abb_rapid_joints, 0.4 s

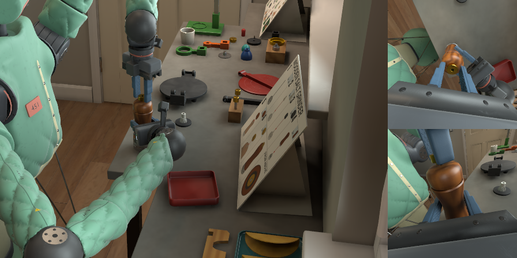R joints 81 50 -89 129 -23 47 -80, 459 16 84, -57 80 -19, 82 58 0, 48. L joints 151 25 -124 133 134 -58 137, 459 16 173, 0 0 -100, 86 -52 0, 33. Torso joints 445. Camera 902 -1561 1020, -16 85 -50, 98 19 2
T_ROB_R: MoveAbsJ [81.4,49.9,-88.8,129.3,-22.9,46.9,-80.1], vmax, fine, tool0;
T_ROB_R: g_MoveTo 48.4;
T_ROB_L: MoveAbsJ [150.6,25.1,-124.2,133.4,133.7,-58.3,137.3], vmax, fine, tool0;
T_ROB_L: g_MoveTo 33.5;
Set_torso [445.2];

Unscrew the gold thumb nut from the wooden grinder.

T_ROB_R: MoveAbsJ [81.5,49.9,-88.8,129.3,-23.1,46.9,-80.2], vmax, fine, tool0;
T_ROB_R: g_MoveTo 37.6;
T_ROB_L: MoveAbsJ [141.0,29.8,-114.5,133.4,126.6,-66.4,98.8], vmax, fine, tool0;
